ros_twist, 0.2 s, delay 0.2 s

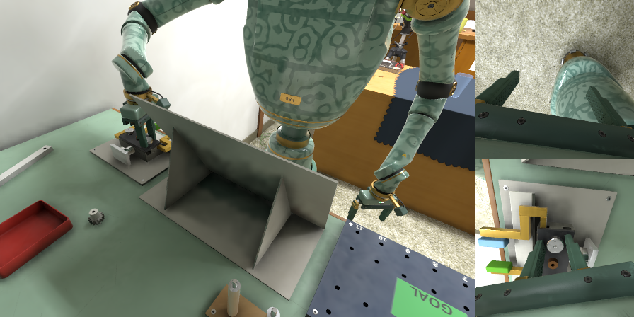R 382 -338 866, 0 0 -100, 98 19 0, 33. L 79 334 587, 0 0 -100, 51 -86 0, 110. Base. Camera 812 156 1277, -72 -34 -61, -45 89 4

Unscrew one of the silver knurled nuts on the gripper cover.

right_twist: {linear: {x: 0.000, y: -0.001, z: 0.005}, angular: {x: -0.03, y: -0.03, z: 2.05}}
right_gripper: {position: 0.000}
left_twist: {linear: {x: 0.000, y: 0.000, z: 0.000}, angular: {x: 0.00, y: 0.00, z: 0.00}}
left_gripper: {position: 0.110}
cmd_vel: {linear: {x: 0.000, y: 0.000}, angular: {z: 0.00}}
